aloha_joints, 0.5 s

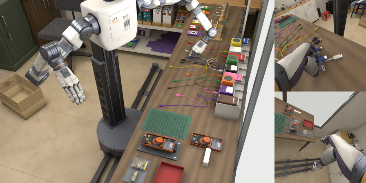R joints -15 59 57 126 75 -102 9, 360 -480 371, 0 0 -100, 100 0 0, 96, tips 15 -12 123, 21 106 124, 4 106 125, -13 107 122, -28 104 102. L joints 34 79 -89 62 -39 73 59, 224 551 -4, -34 -4 -94, -12 99 0, 5, tips 19 -32 106, 19 -60 108, 7 -45 63, -10 -42 56, -22 -41 51. Torso joints 788. Base. Camera 1319 -883 1237, -58 47 -66, 67 74 -6
[0.602, 1.379, -1.555, 1.091, -0.679, 1.272, 1.027, 0.05, 0.019, -0.032, 0.106, 0.019, -0.060, 0.108, 0.007, -0.045, 0.063, -0.010, -0.042, 0.056, -0.022, -0.041, 0.051, -0.255, 1.031, 0.990, 2.199, 1.314, -1.772, 0.161, 1.00, 0.015, -0.012, 0.123, 0.021, 0.106, 0.124, 0.004, 0.106, 0.125, -0.013, 0.107, 0.122, -0.028, 0.104, 0.102, 0.788, 0.000, 0.000, 0.000]

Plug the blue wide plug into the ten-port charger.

[0.787, 1.375, -1.797, 1.092, -0.610, 1.248, 0.998, 0.00, 0.018, -0.037, 0.104, 0.019, -0.054, 0.105, 0.007, -0.045, 0.063, -0.010, -0.042, 0.056, -0.021, -0.041, 0.051, -0.253, 1.034, 0.989, 2.199, 1.316, -1.773, 0.164, 1.00, 0.015, -0.012, 0.123, 0.021, 0.106, 0.124, 0.004, 0.106, 0.125, -0.013, 0.107, 0.122, -0.028, 0.104, 0.102, 0.787, 0.000, 0.000, 0.000]
